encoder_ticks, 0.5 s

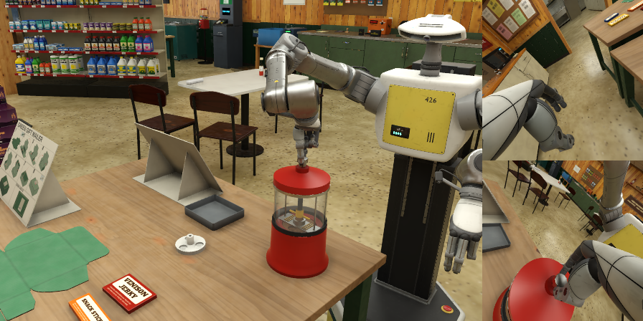R joints 110 43 -113 68 -45 110 14, 588 -167 353, 0 2 -100, -94 -34 0, 14, tips 15 29 134, 16 70 135, 7 48 68, -11 47 60. L joints 42 63 -47 130 37 -89 77, 600 273 204, 0 0 -100, -98 -17 0, 56, tips 13 -15 134, 26 -87 135, 7 -87 135, -11 -43 72. Torso joints 681. Base. Camera 1568 411 794, -72 -59 -37, -64 77 0
3296,2539,763,2817,1541,3295,2210,14,15,29,134,16,70,135,7,48,68,-11,47,60,2527,2763,1511,3525,2473,1038,2925,56,13,-15,134,26,-87,135,7,-87,135,-11,-43,72,681,0,0,2048

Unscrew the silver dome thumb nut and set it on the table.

3406,2538,748,3013,1243,3202,1697,0,16,46,130,19,54,130,7,48,68,-11,47,60,2526,2764,1512,3526,2473,1038,2926,56,13,-15,134,26,-86,135,7,-87,135,-11,-44,71,681,0,0,2048
